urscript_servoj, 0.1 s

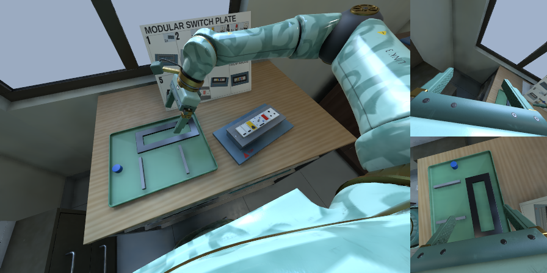R joints 112 37 -100 107 -93 62 -41, 524 -45 848, 2 51 -86, 100 -3 0, 107. L joints 98 107 -23 136 -119 106 18, 386 428 1149, 81 18 -56, 27 -96 9, 110. Torso joints 172. Base. Head -23 57. Camera 210 -27 1189, 50 -21 -84, -39 -92 0
servoj([1.9505, 0.6505, -1.7467, 1.8604, -1.6238, 1.0832, -0.7110]) # right
rq_move(8) # right
servoj([1.7105, 1.8675, -0.4079, 2.3721, -2.0710, 1.8546, 0.3191]) # left
rq_move(0) # left
set_torso([0.172])
set_base([0.000, 0.000, 0.0000])
set_head([-0.3982, 1.0012])

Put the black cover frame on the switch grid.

servoj([1.9180, 0.5025, -1.7392, 1.7507, -1.6465, 1.0563, -0.6464]) # right
servoj([1.7151, 1.8689, -0.4167, 2.3745, -2.0693, 1.8490, 0.3216]) # left
set_torso([0.173])
set_base([0.000, 0.000, 0.0001])
set_head([-0.3958, 1.0003])
